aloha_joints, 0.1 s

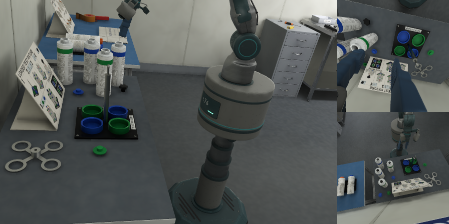R joints 29 19 103 1 46 -6, 527 -273 1169, 19 -10 -98, 39 92 -2, 66. Torso joints 278. Base. Camera 1094 1070 1584, -48 -73 -48, -87 48 15
[0.507, 0.331, 1.789, 0.011, 0.800, -0.113, 0.73, 0.278, 0.000, 0.000, 0.000]

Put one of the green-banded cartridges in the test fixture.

[0.576, 0.383, 1.788, -0.004, 0.676, -0.077, 0.73, 0.278, 0.000, 0.000, 0.000]
